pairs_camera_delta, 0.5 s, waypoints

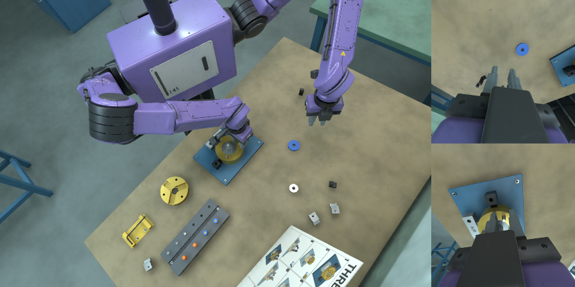R 87 -7 916, 17 40 90, 73 56 -39, 26. L 332 -76 830, 16 41 90, -99 5 15, 25. Base. Camera 898, -15 -41 -90

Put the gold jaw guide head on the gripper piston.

R: position x=-7 y=-16 z=-39 rotation rx=+0.1 ry=+0.1 rz=+0.2 grip=+25 | L: position x=+0 y=+0 z=+0 | base forward=+0 left=+0 turn_left=+0.0
